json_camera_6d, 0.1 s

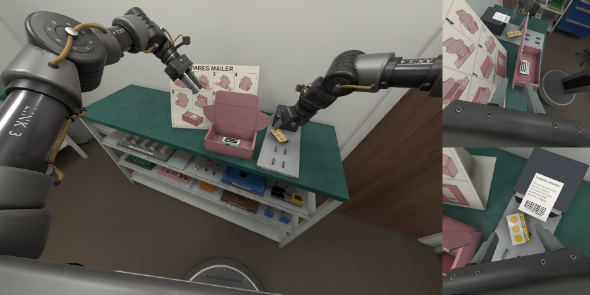R 277 -96 639, -12 32 94, 96 -21 19, 78. L -95 -238 590, 65 65 41, -28 70 -66, 35. Base. Head 6 46. Camera 484, 0 -70 -71
{"right": {"position": [0.277, -0.096, 0.639], "rotation": [-0.255, -0.923, 0.287, 0.960, -0.206, 0.192], "gripper": 0.078}, "left": {"position": [-0.095, -0.238, 0.590], "rotation": [0.709, -0.311, -0.633, -0.283, 0.697, -0.659], "gripper": 0.035}, "base": [0.000, 0.000, 0.000], "head": [0.107, 0.796]}

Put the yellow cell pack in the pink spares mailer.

{"right": {"position": [0.277, -0.073, 0.668], "rotation": [-0.270, -0.920, 0.284, 0.955, -0.218, 0.203], "gripper": 0.075}, "left": {"position": [-0.095, -0.238, 0.590], "rotation": [0.709, -0.311, -0.633, -0.283, 0.697, -0.659], "gripper": 0.035}, "base": [0.000, 0.000, 0.000], "head": [0.107, 0.795]}
